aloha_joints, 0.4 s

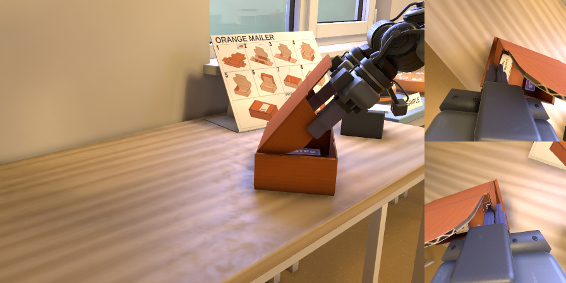R joints -5 1 -29 77 17 -29 12, 477 -66 910, 67 11 -73, 8 -99 -8, 6. L joints 10 22 -69 80 40 -48 55, 439 137 908, 67 13 -73, 28 -96 8, 6. Torso joints 781. Base. Camera 323 939 1133, 36 -88 -30, -93 -38 0
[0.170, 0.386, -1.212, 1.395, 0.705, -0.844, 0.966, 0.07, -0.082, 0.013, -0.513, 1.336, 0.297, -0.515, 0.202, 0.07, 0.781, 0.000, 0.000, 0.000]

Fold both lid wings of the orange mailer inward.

[0.174, 0.264, -1.381, 1.088, 0.978, -0.582, 1.010, 0.00, -0.094, 0.006, -0.541, 1.133, 0.334, -0.079, 0.257, 0.00, 0.781, 0.000, 0.000, 0.000]
